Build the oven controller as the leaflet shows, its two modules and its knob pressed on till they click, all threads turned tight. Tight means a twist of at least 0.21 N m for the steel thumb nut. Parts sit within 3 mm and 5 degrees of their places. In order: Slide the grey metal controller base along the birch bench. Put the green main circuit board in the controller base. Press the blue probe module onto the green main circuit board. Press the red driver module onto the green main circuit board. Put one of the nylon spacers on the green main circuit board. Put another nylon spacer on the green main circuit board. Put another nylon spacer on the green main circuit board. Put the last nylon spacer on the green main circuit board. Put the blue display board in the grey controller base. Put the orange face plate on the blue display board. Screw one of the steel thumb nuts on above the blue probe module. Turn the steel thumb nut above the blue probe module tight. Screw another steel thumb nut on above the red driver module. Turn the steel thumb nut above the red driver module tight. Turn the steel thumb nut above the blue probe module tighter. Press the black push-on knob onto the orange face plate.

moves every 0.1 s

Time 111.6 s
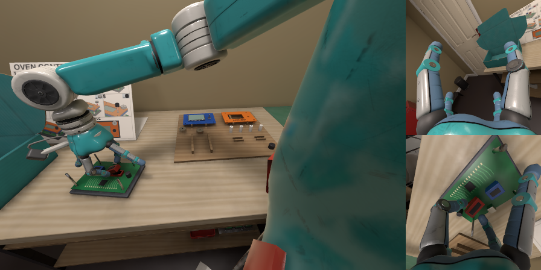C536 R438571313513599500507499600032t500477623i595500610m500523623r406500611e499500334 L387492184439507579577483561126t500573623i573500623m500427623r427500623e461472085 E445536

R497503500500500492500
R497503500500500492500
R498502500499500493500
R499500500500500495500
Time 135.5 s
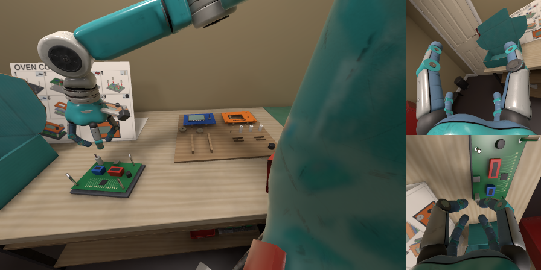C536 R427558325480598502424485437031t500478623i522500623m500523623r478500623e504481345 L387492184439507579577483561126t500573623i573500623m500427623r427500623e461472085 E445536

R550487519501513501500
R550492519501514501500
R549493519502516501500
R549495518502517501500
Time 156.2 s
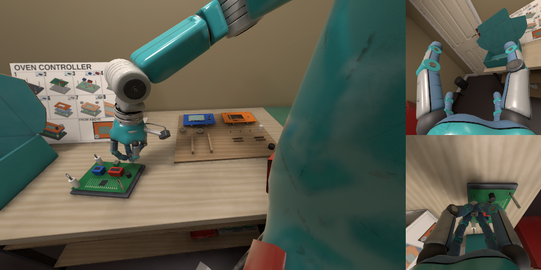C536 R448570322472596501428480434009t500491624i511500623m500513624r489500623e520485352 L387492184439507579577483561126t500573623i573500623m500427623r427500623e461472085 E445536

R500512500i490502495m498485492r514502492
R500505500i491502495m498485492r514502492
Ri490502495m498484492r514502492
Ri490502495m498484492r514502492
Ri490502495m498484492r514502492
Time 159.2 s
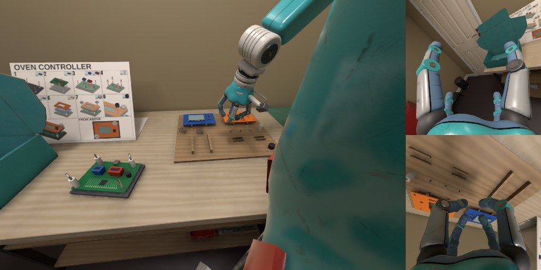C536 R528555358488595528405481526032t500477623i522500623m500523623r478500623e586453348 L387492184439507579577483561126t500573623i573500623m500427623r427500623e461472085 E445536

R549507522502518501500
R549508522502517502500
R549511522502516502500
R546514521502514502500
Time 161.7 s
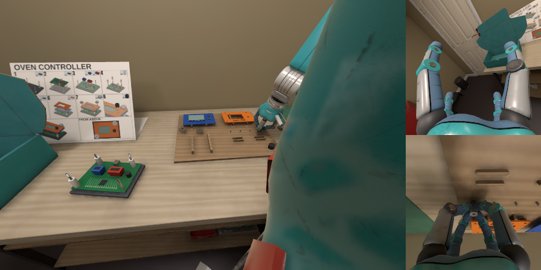C536 R563576373497593536424475559010t500488623i513500623m500511623r489500623e589458347 L387492184439507579577483561126t500573623i573500623m500427623r427500623e461472085 E445536

R500492500i488500493m500488493r513500493
R499484499i488500493
R493475495500498500500i487500493
R485469491499495499500
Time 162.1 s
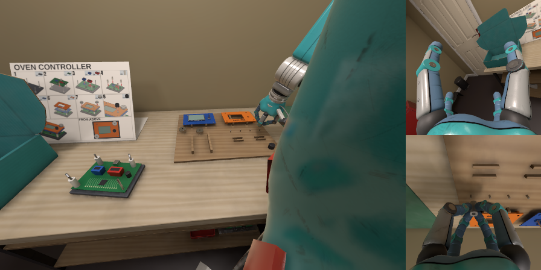C536 R561568371496593535422475558009t500488623i513500623m500510623r490500623e591453345 L387492184439507579577483561126t500573623i573500623m500427623r427500623e461472085 E445536

R474472483499492498500
R464478477499489498500
R458483474499487498500
R457487473499487497500
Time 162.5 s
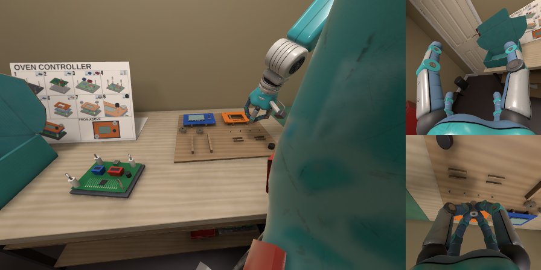C536 R545559362494594533413479544009t500488623i513500623m500510623r490500623e591449344 L387492184439507579577483561126t500573623i573500623m500427623r427500623e461472085 E445536

R456489473499485497500
R456491473499484498500e483514514
R457493472498483499500
R456493472498482499500i487499493r511499495
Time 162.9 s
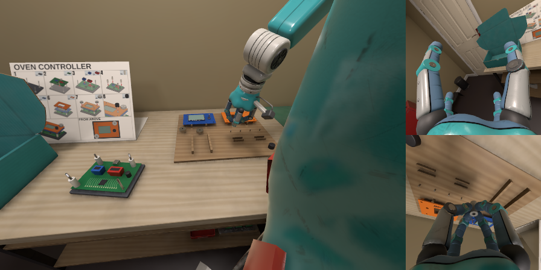C536 R526556350489595529404482522009t500488623i513500623m500510623r490500623e584455349 L387492184439507579577483561126t500573623i573500623m500427623r427500623e461472085 E445536

R458494473498482498500
R458495474498482498500i487499493r511499494
R459496474497482499500t500508496i487499493r512499494
R459496474497482499500t500508495i486499492m501489494r512499493
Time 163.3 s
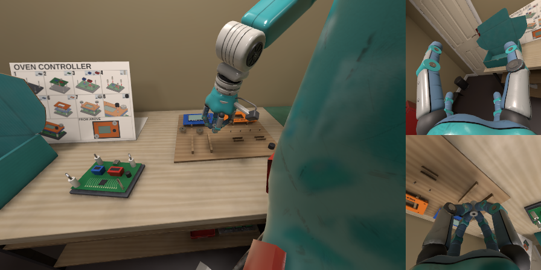C536 R507554338484596521401485496009t500488623i513500623m500510623r490500623e571463356 L387492184439507579577483561126t500573623i573500623m500427623r427500623e461472085 E445536

R459496475498482500500t500509495i486498492m501489494r512498493
R459497475498482500500i486498492m501489494r513498493e458513508
R459498474498483500500i486498492m501488493r513498493e454512505
R457498473498482500500i485498492m501488493r513498493
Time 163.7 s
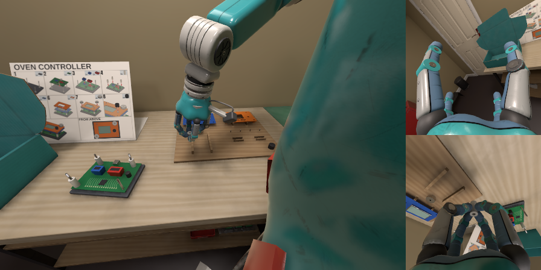C536 R489554326480597514406485471009t500488622i513500623m500510623r490500623e553469359 L387492184439507579577483561126t500573623i573500623m500427623r427500623e461472085 E445536

R457499473498482500500i485498492m501488493r513498493
R456499473498483500500i485498491m501488493r514498492
R456499473499484500500t500510494i484498491m501488493r514498492
R456500472499485500500i484498491m501487493r514498492
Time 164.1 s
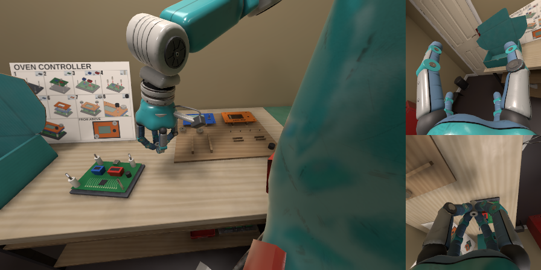C536 R470554314478597506416484448009t500488622i513500623m500510623r490500623e533474358 L387492184439507579577483561126t500573623i573500623m500427623r427500623e461472085 E445536

R456502472499487500500i484498491m501487493r514498492
R457503473499488500500i483498491m501487493r515498492e455507484
R462505476499490500500t500510494i483498490m501486492r515498491e460505483
R470507481499493500500i483498490m501486492r515498491e471509485
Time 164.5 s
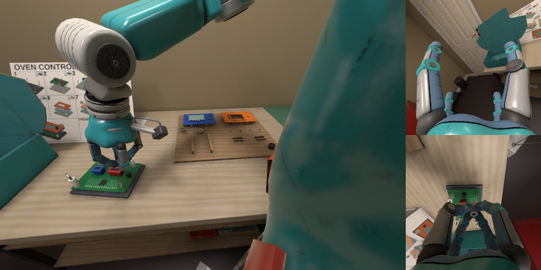C536 R452556303478598501425484435009t500488622i513500623m500510623r491500623e514478351 L387492184439507579577483561126t500573623i573500623m500427623r427500623e461472085 E445536

R483510489500496500500i483498490m501486492r515498491e483509490
R495511496i483498490m501486492r514498492
R500507500500500501500i483498490m501486492r514498492
Ri483498490m501487492r514497492
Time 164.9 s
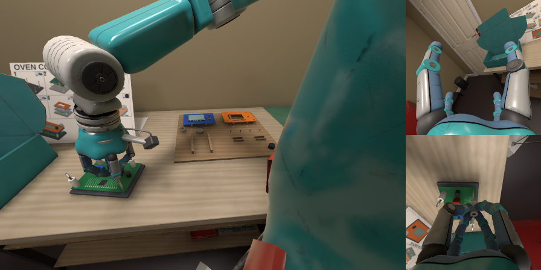C536 R449560301478598500427484434009t500488622i513500623m500510623r491500623e509481348 L387492184439507579577483561126t500573623i573500623m500427623r427500623e461472085 E445536

R500499500i483498490m501487492r514497492
Ri483497490m502487492r514497492
Ri483497490m502487493r514497492
Rt500511494i483497490m502487493r514497492
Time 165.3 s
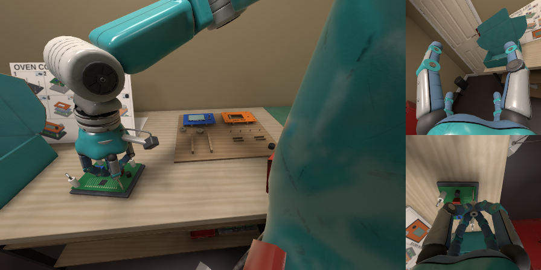C536 R449560301478597500427483434009t500488622i513500623m500510622r491500623e509481348 L387492184439507579577483561126t500573623i573500623m500427623r427500623e461472085 E445536

Ri483497490m502487493r514497492
Ri483497490m502487493r514497492
Ri483497490m502487493r514497492
R500500500i483497490m502487493r514497492
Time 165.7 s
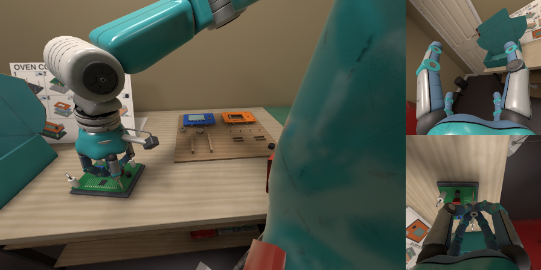C536 R449560301478597500427483434009t500489622i512500622m500511623r491500623e509481348 L387492184439507579577483561126t500573623i573500623m500427623r427500623e461472085 E445536

R499502501499500499500i483497490m502487493r514497492
R498504501i483497490m502486493r514497492
R498504501i483497490m502486493r514497492
R499504500500500499500i482497490m502486492r514497492
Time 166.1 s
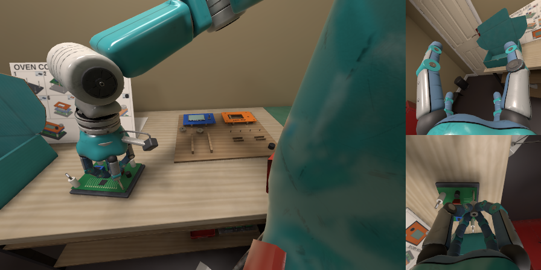C536 R448562302479598499427484434009t500489622i512500622m500511623r491500623e509482348 L387492184439507579577483561126t500573623i573500623m500427623r427500623e461472085 E445536

R500504500i482497490m502486492r514497492
R500504500i482497490m502486492r514497492
R500503500i483497490m502486492r514497492
Ri483497490m502486492r514497492
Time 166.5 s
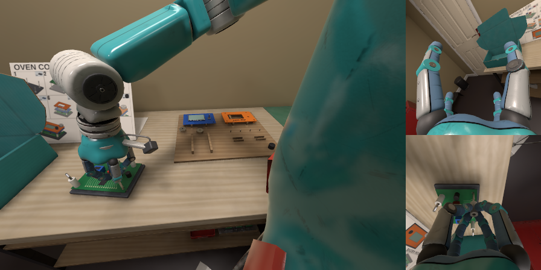C536 R448564302480598499427484434009t500489622i512500623m500511623r491500623e508484347 L387492184439507579577483561126t500573623i573500623m500427623r427500623e461472085 E445536

Ri483497490m502486492r514497492
Ri483497490m502486492r514497492
Ri483497490m502486492r514497492
R500500500i483497490m502486492r514497492
R500505500i483497490m502486492r514497492
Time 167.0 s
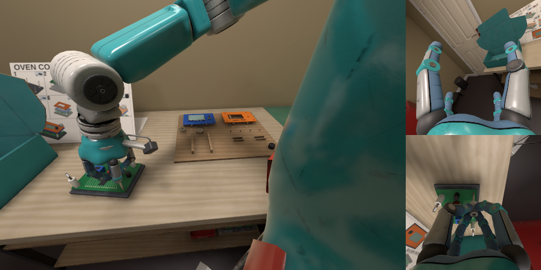C536 R448564302480598499427484434009t500489622i512500623m500511623r491500623e508484347 L387492184439507579577483561126t500573623i573500623m500427623r427500623e461472085 E445536

R501511500i483497490m502486492r514497492
R501514500i483497490m502486492r514497492
R500515499i483497490m502487492r514497492
R500513499i483497490m502487492r514497492
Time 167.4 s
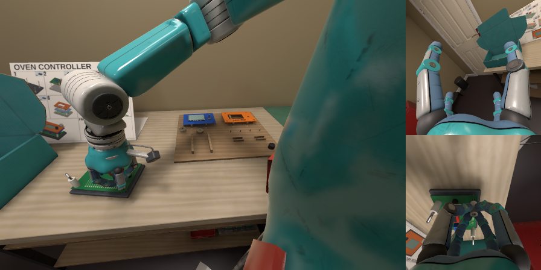C536 R448571302480598500427484434008t500489622i512500623m500510623r491500623e508488346 L387492184439507579577483561126t500573623i573500623m500427623r427500623e461472085 E445536

R500509500i483497490m502487492r514497492
R500504500i483497490m502487493r514497493
Ri483497490m502487493r514497493
Ri483497490m502487493r514497492
Ri482497490m502487493r514497492
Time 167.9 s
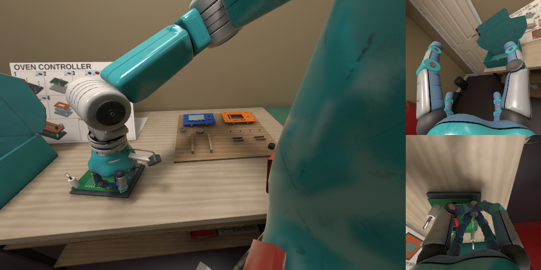C536 R448573302480598499427484434009t500489622i512500622m500511623r491500623e508489346 L387492184439507579577483561126t500573623i573500623m500427623r427500623e461472085 E445536

R500499500t500508496i486498493m502490495r511498495
Rt500503499i495499498m501497499r504499499
R500500500t500499500i501500500m500501500r499500500
Rt500498500i502500500m500502500r498500500
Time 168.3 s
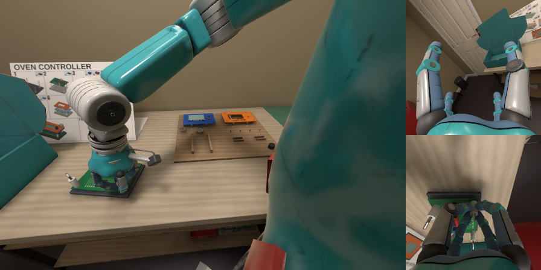C536 R448573302479598499427484434012t500487623i514500623m500512623r489500624e508489346 L387492184439507579577483561126t500573623i573500623m500427623r427500623e461472085 E445536

Rt500497499i503500499m500503499r497500499
R501494499t500496499i503500499m500504499r496500499
R501489499t500494500i506500500m500507500r491500500
R500482500t500495501i505500501
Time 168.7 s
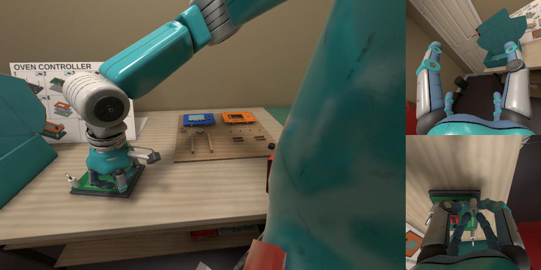C536 R448571302479598500427484434020t500483622i517500622m500516622r485500623e508488346 L387492184439507579577483561126t500573623i573500623m500427623r427500623e461472085 E445536

R500479500m500505501
R501478500
R501480500
R500488500
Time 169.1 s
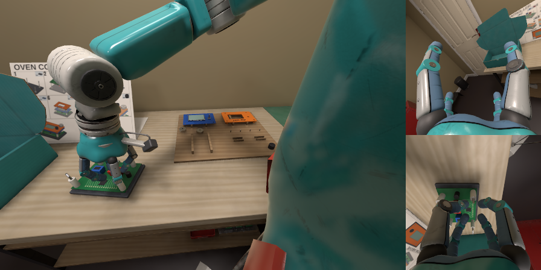C536 R448562302479598499427484434027t500480623i520500623m500520623r480500623e509483348 L387492184439507579577483561126t500573623i573500623m500427623r427500623e461472085 E445536

R500495500
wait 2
Rt500495502i505500502m500505502r495500502
Rt500473505i527500505m500527505r473500505
Rt500441496i558500496m500559496r442500496
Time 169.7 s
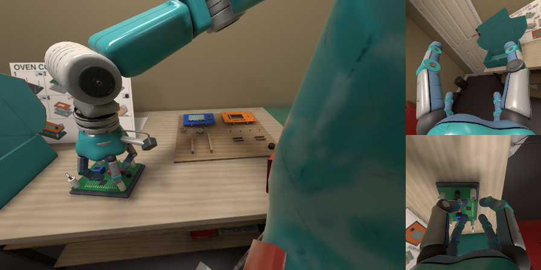C536 R448562302479598499427484434043t500471626i528500626m500528626r472500626e509483348 L387492184439507579577483561126t500573623i573500623m500427623r427500623e461472085 E445536

Rt500429480i570500481m500573479r430500481
Rt500444471i559500470m500559470r441500470
Rt500471477
hold
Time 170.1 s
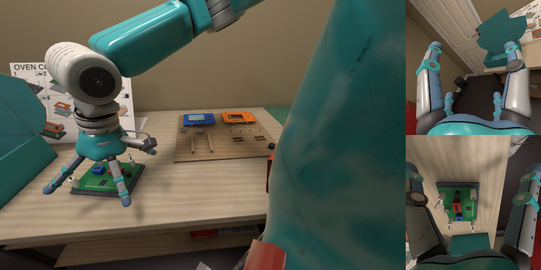C536 R448562302479598499427484434126t500401606i599500606m500600605r401500606e509483348 L387492184439507579577483561126t500573623i573500623m500427623r427500623e461472085 E445536

hold
hold
R502493503500501500500t500503503i496500504m500496504r504500504
R505487508499503501500t500512509i492500507m500492507r508500507
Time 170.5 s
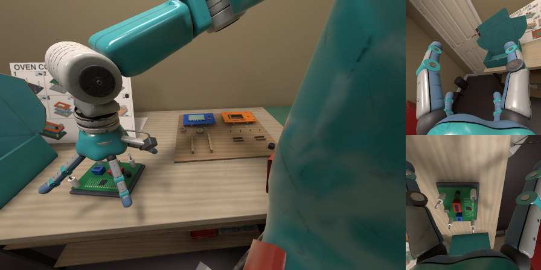C536 R449561302480598500426484434126t500400604i600500604m500601604r400500604e509482348 L387492184439507579577483561126t500573623i573500623m500427623r427500623e461472085 E445536

R511485518499506502500i493500506m500493506r507500506
R516486528499509503500i497500502m500497502r503500502e529486516
R521488536500513505500t500504502r499500498
R524490541501516507500t500503502i507500494m500506494r493500494
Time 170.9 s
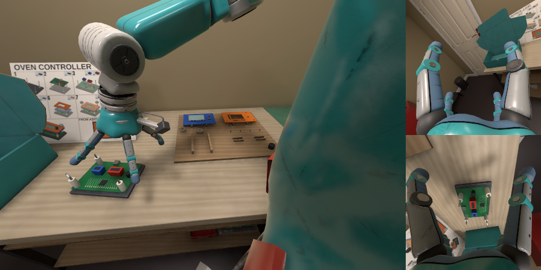C536 R455556314475597502419480445126t500412613i590500613m500591613r409500613e521477354 L387492184439507579577483561126t500573623i573500623m500427623r427500623e461472085 E445536

R525492544501518507500t500511507i504500497m500504497r496500497
R525494544500520506500t500501501i511500489m500512489r489500489
R525496544499521504500i499500499m500501497r501500499
R524497544498521501500i496500501m500497501r504500501
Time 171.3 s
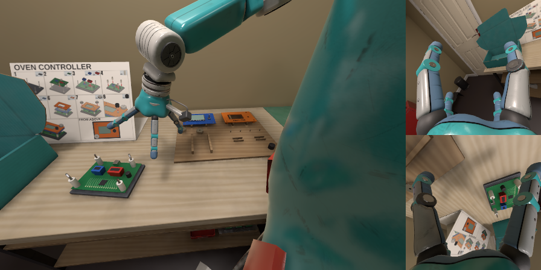C536 R465553333468594510409473470126t500416616i597500608m500597608r403500608e541474359 L387492184439507579577483561126t500573623i573500623m500427623r427500623e461472085 E445536

R524498545497522499500i493500504m500495502r507500504
R524500545496523498500m500500499e526488501
R524501545496523498500i495500504m500498500r505500504e522488500
R524502545497523498500t500504502i494500504m500500499r506500504
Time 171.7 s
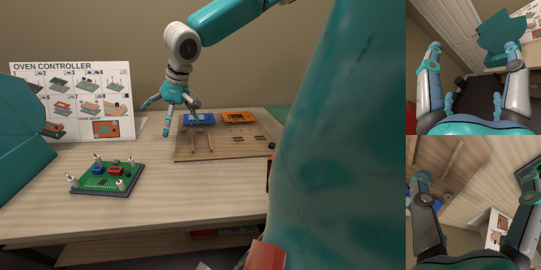C536 R476553353475596515404474504126t500414615i590500612m500591612r410500612e552468359 L387491184439507579577483561126t500573623i573500623m500427623r427500623e461471085 E445536

R524503545496523497500t500519508i473500512m500479511r527500512
R524504545495522496500t500499499i498500501m500499500r502500501
R524506545493521494500t500496498i500500501m500496502r500500501
R523508544491520493500t500490495i510500495m500504497r490500495
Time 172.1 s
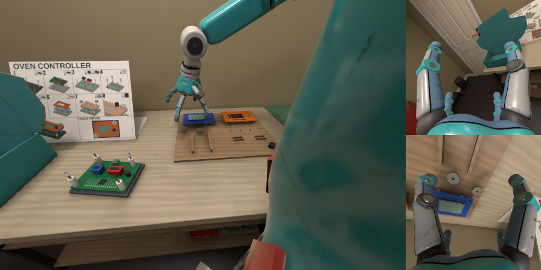C536 R487555372486598514409481537126t500419617i580500618m500584616r420500618e557467359 L387491184439507579577483561126t500573623i573500623m500427623r427500623e461471085 E445536

R522512544490518493500
R521516542490515493500
R518519534493512494500m500501500
R513521524496510496500
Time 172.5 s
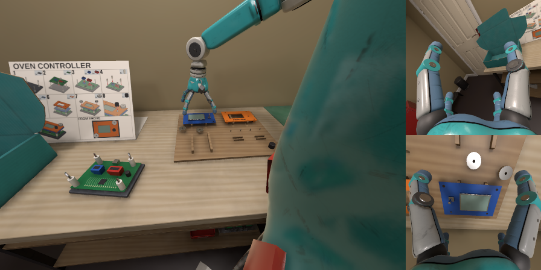C536 R496562389498600502419497559126t500414615i585500615m500585615r415500615e553473359 L387491184439507579577483561126t500573623i573500623m500427623r427500623e461471084 E445536

R507518513498506498500e489513499
R504514505e493509499
R501507502500501500500e496503499
hold
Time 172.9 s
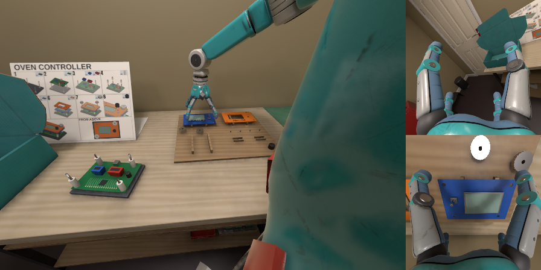C536 R498570393500600500423500564126t500414615i585500615m500586615r415500615e550478359 L387492184439507579577483561126t500573623i573500623m500427623r427500623e461472085 E445536

R499498500501500500500
R500499499
hold
hold
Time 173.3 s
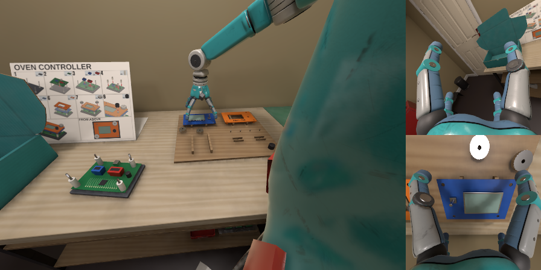C536 R498570393500600501423500564126t500414615i585500615m500586615r415500615e550478359 L387492184439507579577483561126t500573623i573500623m500427623r427500623e461472085 E445536

hold
R501500499
R501503499500499500500
R501506498
R500509498
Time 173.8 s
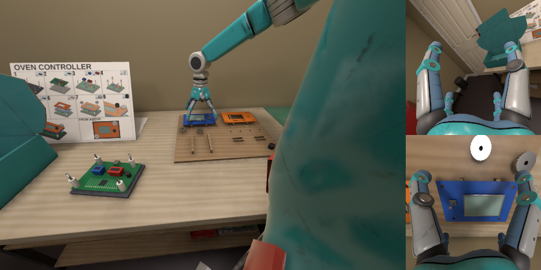C536 R498572392500600500423500563126t500414615i585500615m500586615r415500615e550479359 L387492184439507579577483561126t500573623i573500623m500427623r427500623e461472085 E445536

R501513499
R501516500
R500514500
R500510500
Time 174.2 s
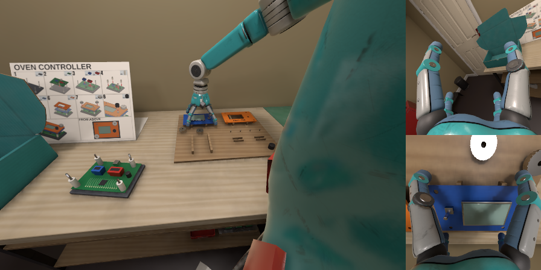C536 R498578392500600500423500563126t500414615i585500615m500586615r415500615e548483358 L387492184439507579577483561126t500573623i573500623m500427623r427500623e461472085 E445536

hold
R500500500
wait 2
Rt500504503i497500503m500496503r503500503
Rt500511507i489500507m500488507r511500507
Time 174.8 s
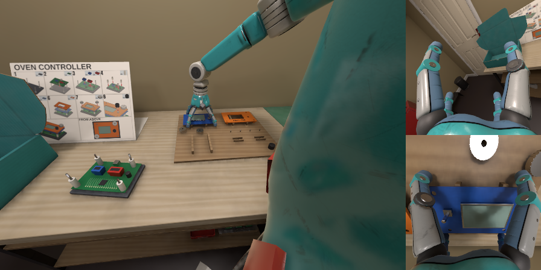C536 R498579392500600500423500563126t500415616i585500616m500585616r415500615e547484358 L387492184439507579577483561126t500573623i573500623m500427623r427500623e461472085 E445536

Rt500511507i488500507m500488507r512500507
Rt500511505i487500505m500488505r513500505
Rt500500499i497500501m500498501r503500501
Rt500502500i492500503m500492503r509500503
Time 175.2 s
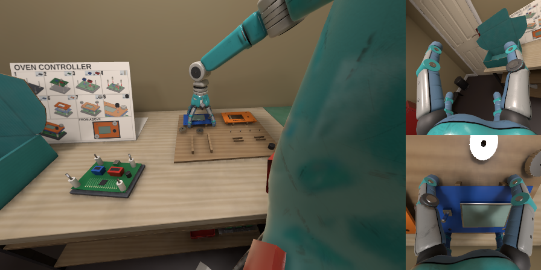C536 R498579392500600501423500563126t500423620i577500620m500578620r422500620e547484358 L387492184439507579577483561126t500573623i573500623m500427623r427500623e461472085 E445536

Rt500507503i485500506m500484506r516500506
Rt500510504i483500506m500483506r517500506
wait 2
R501499500
R501497500
R501490500
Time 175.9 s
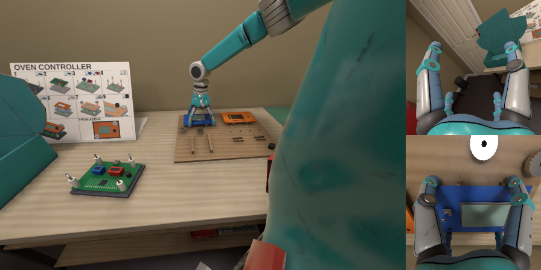C536 R498578392500600500422500563126t500424621i576500621m500576621r425500621e548484358 L387492184439507579577483561126t500573623i573500623m500427623r427500623e461472085 E445536

R500481499
R497471495501500501500
R493464490503500502500
R484463479507501504500
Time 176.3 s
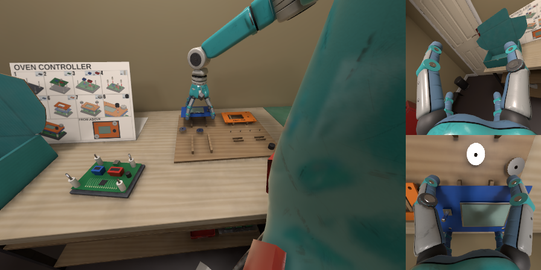C536 R496566389498600504423496563126t500424621i576500621m500576621r425500621e552477359 L387492184439507579577483561126t500573623i573500623m500427623r427500623e461472085 E445536

R476469468510502507500
R471476461512502510500e507482500
R470482459512502511500e501490500
R469486457508502511500e492497501
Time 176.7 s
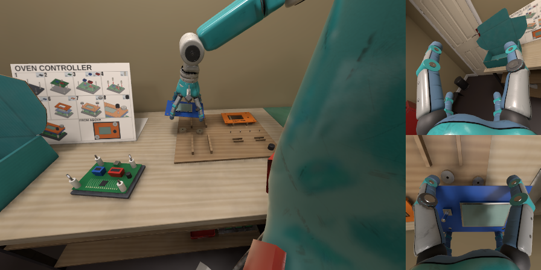C536 R483557373484596521427474563126t500424621i576500621m500576621r425500621e555470359 L387493184439507579577483561126t500573623i573500623m500427623r427500623e461473085 E445536

R468490457504502509500e487504501
R468492458500502507500
R467492459497503505500
R467495458496502504500
